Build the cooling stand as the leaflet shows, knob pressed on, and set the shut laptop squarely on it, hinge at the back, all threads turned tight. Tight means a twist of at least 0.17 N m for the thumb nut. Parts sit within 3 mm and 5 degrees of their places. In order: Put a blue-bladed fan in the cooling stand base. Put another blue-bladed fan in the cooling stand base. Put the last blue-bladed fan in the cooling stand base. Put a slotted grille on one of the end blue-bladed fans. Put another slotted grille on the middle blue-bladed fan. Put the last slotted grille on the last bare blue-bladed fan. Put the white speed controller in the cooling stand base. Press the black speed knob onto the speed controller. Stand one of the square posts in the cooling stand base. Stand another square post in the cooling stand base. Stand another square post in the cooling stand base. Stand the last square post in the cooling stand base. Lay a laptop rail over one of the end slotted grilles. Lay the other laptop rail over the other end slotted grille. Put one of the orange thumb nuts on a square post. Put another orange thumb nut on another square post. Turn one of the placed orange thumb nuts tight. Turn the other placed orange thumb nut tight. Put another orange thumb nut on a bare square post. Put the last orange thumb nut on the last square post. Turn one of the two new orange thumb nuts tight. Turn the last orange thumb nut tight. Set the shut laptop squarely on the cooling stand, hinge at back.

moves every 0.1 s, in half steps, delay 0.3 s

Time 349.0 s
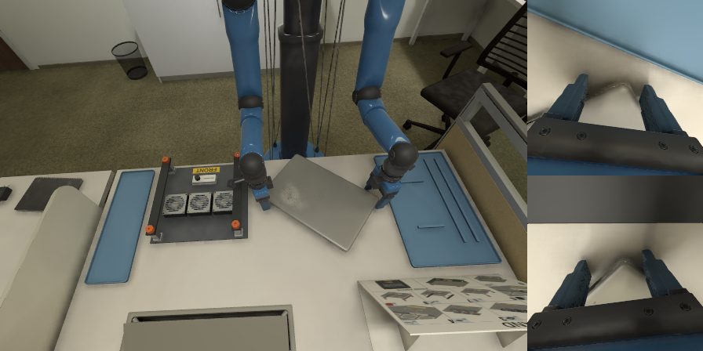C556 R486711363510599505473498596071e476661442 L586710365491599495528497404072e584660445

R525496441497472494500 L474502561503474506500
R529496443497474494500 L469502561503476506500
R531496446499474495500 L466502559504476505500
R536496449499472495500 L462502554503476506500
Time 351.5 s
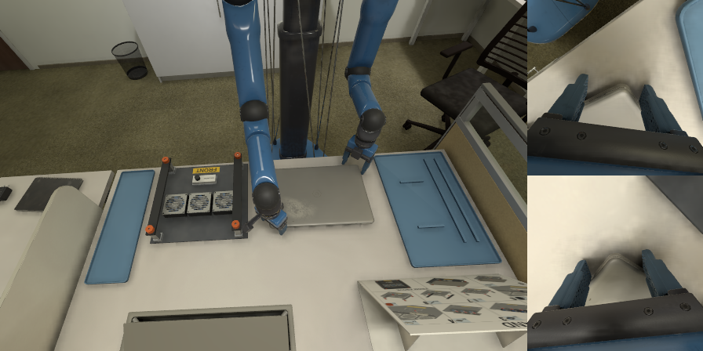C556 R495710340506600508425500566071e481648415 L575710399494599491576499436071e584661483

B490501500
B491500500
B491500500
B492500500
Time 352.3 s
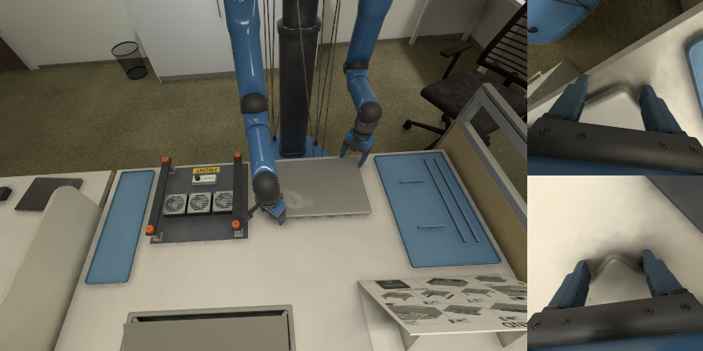C556 R495710348506600507425500567071e481648423 L574710408494599491576499436071e583661492

B497500500
hold
B494500500
B482500500
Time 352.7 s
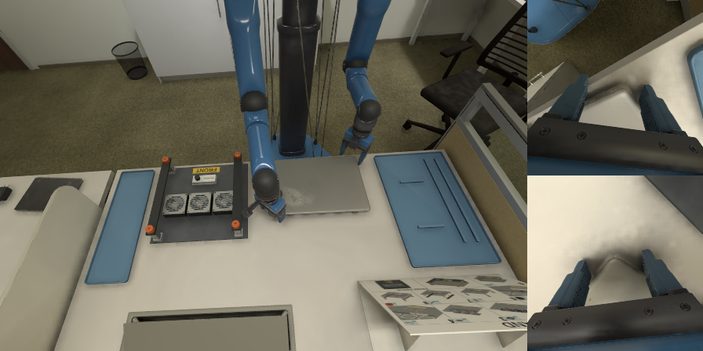C556 R494710351506600507425500567071e481648426 L574710410494599491576499435071e583661495

B467500500
B458501500
L492494518 B459501499
B469500499
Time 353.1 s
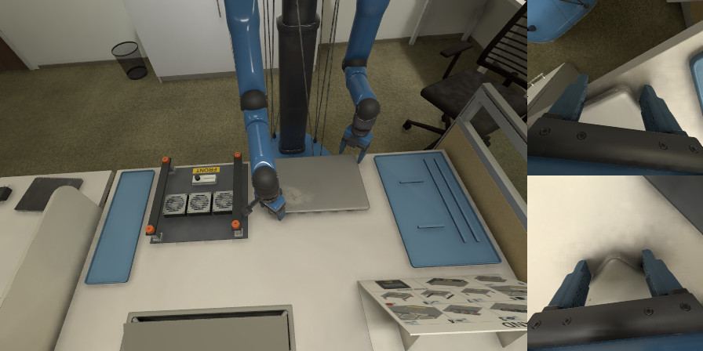C556 R494710354507600507426500567072e480648429 L574710413494599491576499435071e583661498

B485500500
hold
hold
hold
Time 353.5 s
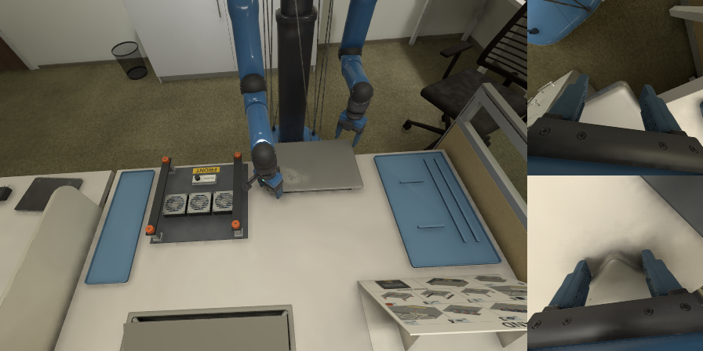C556 R493709375507600507425500566071e479649447 L573709434494599491576498435071e582661515

hold
hold
hold
hold
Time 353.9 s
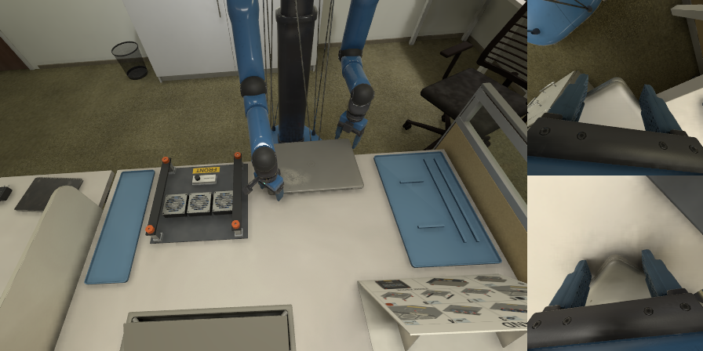C556 R494710372507599509425499566070e480648447 L573710431494600492576500434071e582661516

hold
R505500503501500498518 L495498497499502502517
hold
hold
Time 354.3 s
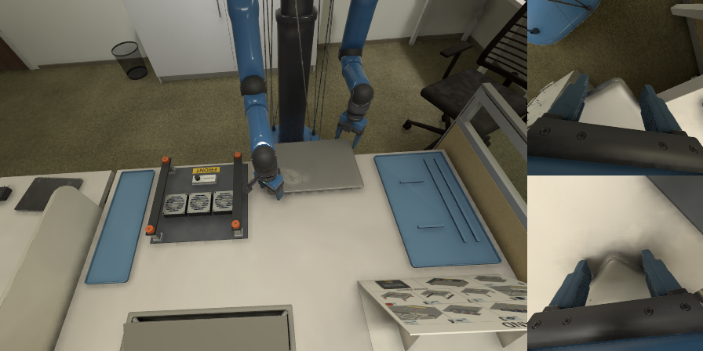C556 R494710373507599509425499566070e480649447 L573710432494599492575499434071e582661516

hold
L500500500
hold
R499488502 L502488501
R499466502500502500500 L500466500500502500500
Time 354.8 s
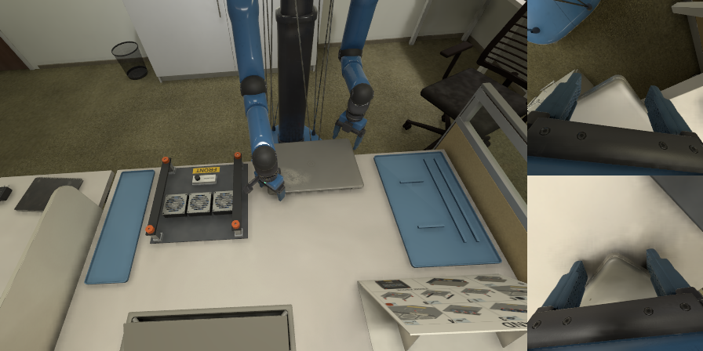C556 R494710373507599509425499566088e480649447 L572710431493599491575500434088e582661515

R498452515500508500500 L497450494500516500500
R498456543500522500500 L495450485502540501500
R498470571500534500500 L495458481502560501500
R499480585500542500500 L494468478500566500500
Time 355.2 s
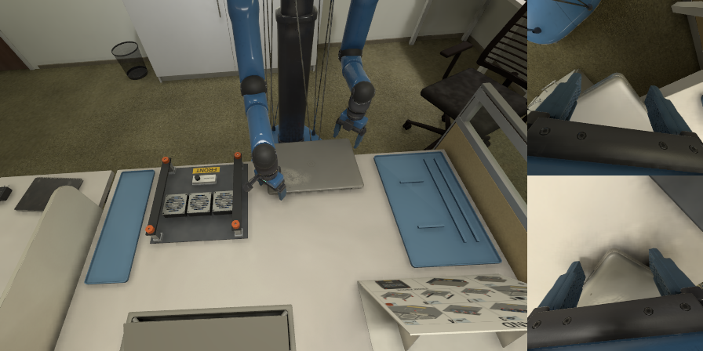C556 R494706374508599509425500566088e480649448 L572706431493599491575500433088e582661515

R499484594500546500500 L492474477497568501500
R498486596498546499500 L493478475495568501500
R499486594498546496500 L493482480492554502500
R500486592498546496500 L496492491495528501500
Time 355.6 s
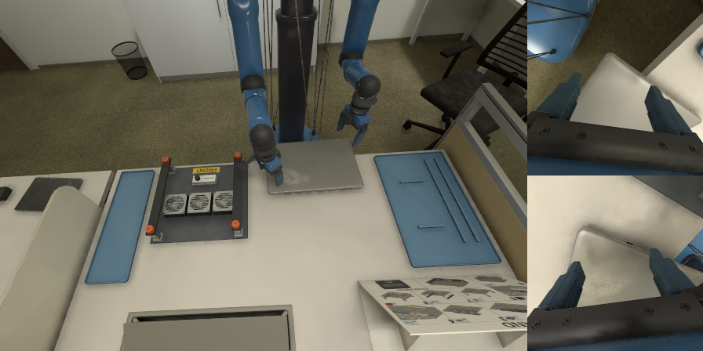C556 R494699387509599506443500582088e478656461 L571697427490599495542500409088e582662506

R498488587498542496500
R497490577499536497500
R499492557502526497500
R501496526501512498500
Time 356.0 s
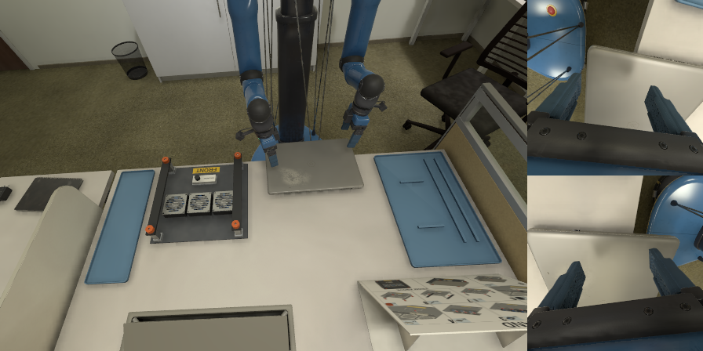C556 R493695407512599499475504597088e475661483 L570694423487599496505496400088e581662501

hold
hold
hold
R499500502
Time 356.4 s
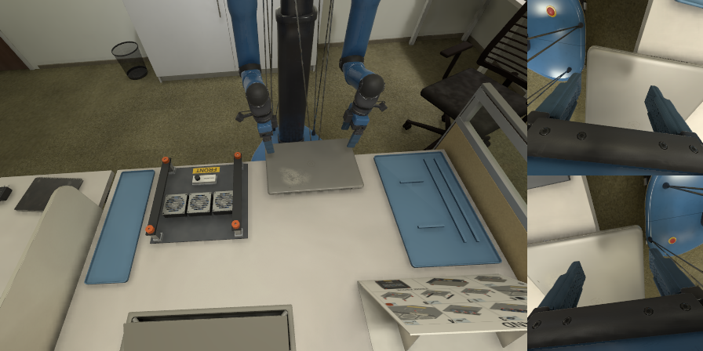C556 R493693419514599496494505600088e473662496 L570694423487599496505496400088e581662501

hold
L501498503
hold
hold
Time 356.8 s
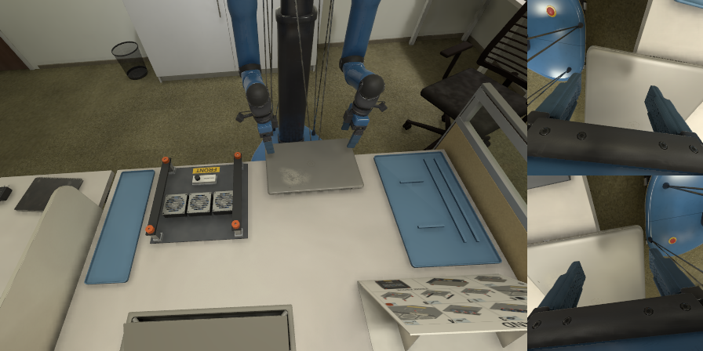C556 R493694419514599496494505600088e473662496 L570694423487599496505496400088e581662501

hold
B497500500
B485501499
B470503499
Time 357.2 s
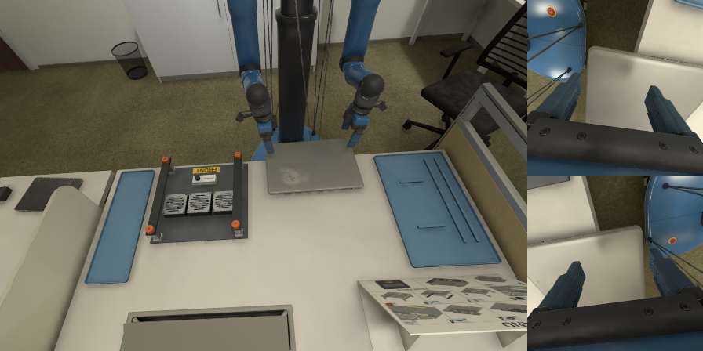C556 R493694419514599496494505600088e473662496 L570694423487599496505496400088e581662501

R500496507500502500500 B460504498
B459504498
B468503499
B485502500
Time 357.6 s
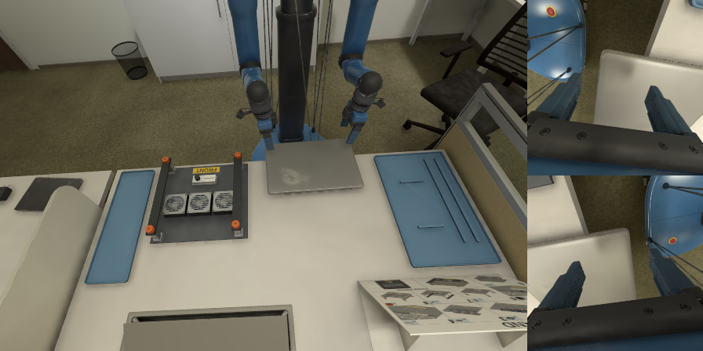C556 R493694427514599497495504600088e474662503 L570694431487599496505497400088e581662508

hold
hold
hold
hold
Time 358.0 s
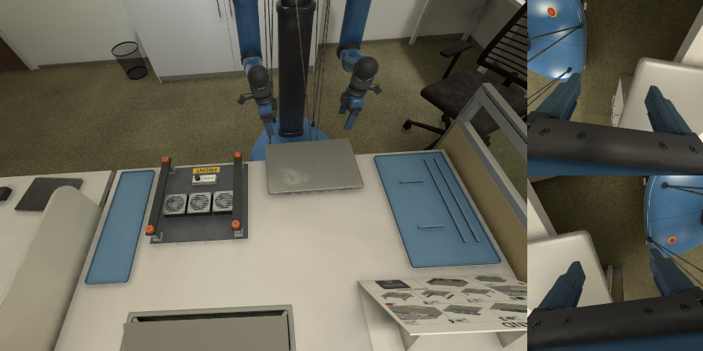C556 R493693441514599496496505600088e474662517 L570693445487599495504495400088e582662521

R500494512
hold
hold
hold
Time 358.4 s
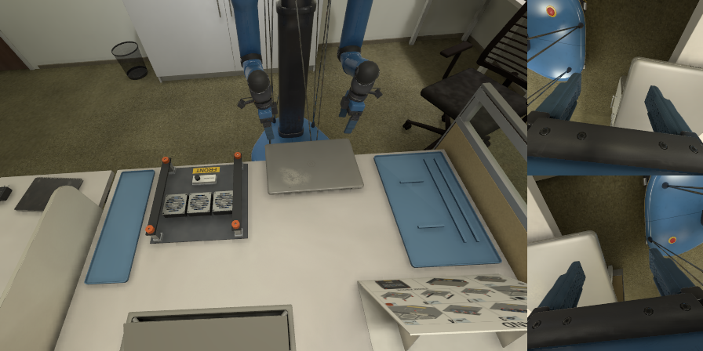C556 R493694439514599497496504600088e474662515 L570694443487599496504496400088e582662520

hold
R507506500484500500468 L494506499485500498468
R514510499468500500500 L485510498469500498500
R514510499463500500500 L482510499463500500500
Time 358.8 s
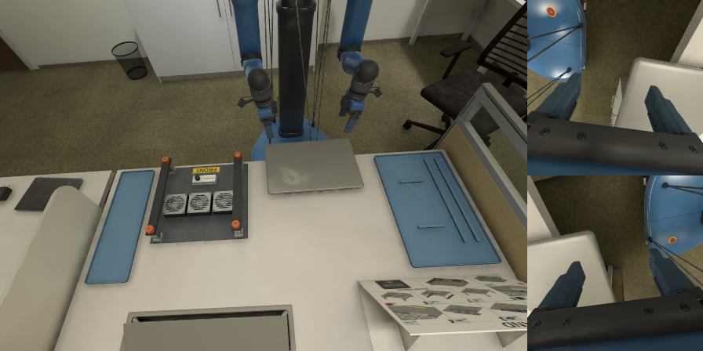C556 R493694439514599497496504600088e474662516 L570694443487599496504496400088e582662521

R515510497464500498500 L484510495462498499500
R516512496464502498500 L483512493463498497500
R515512495463502500500 L483512493464500498500
R515512495463500500500 L482512494464500498500
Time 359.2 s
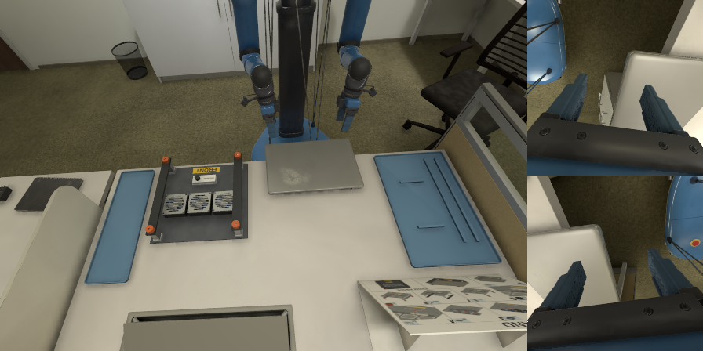C556 R496696439514596475496526597078e472661526 L567696442488596474505475403066e583662531

R516510496462500499500 L483510497462498499500
R517510498462500499500 L483510497462498499500
R515512497464500498500 L482510494464500498500
R516512496464500498500 L482512494464500498500
